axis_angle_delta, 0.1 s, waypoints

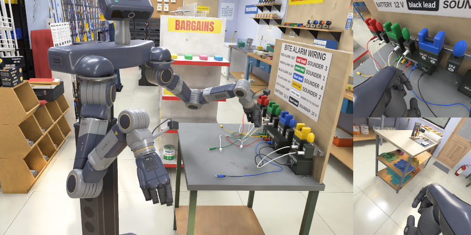R 423 -343 184, 19 18 -97, 70 -71 0, 8, tips 17 30 106, 18 63 108, 7 44 74, -10 40 66, -21 39 60. L 522 448 155, 34 -15 -93, -4 -99 15, 9, tips 17 -30 106, 18 -64 108, 7 -43 74, -10 -40 66, -21 -39 59. Base. Camera 722 -942 661, -40 85 -33, 90 44 5

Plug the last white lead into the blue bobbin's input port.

right position: 0.0 -0.1 0.0; rotation: 0.27 0.17 -0.95 0.7; gripper: 0.9; thumb: 0.0 0.0 0.0; index: 0.0 0.1 0.0; middle: 0.0 0.0 0.0; ring: 0.0 0.0 0.0; little: 0.1 0.0 -0.1
left position: -1.1 1.1 -0.1; rotation: 0.10 -0.15 -0.98 8.6; gripper: 0.9; thumb: 0.0 0.0 0.0; index: 0.0 0.0 0.0; middle: 0.0 0.0 -0.1; ring: 0.0 0.0 0.0; little: 0.0 0.0 0.0
base: 0.0 -0.1 0.0
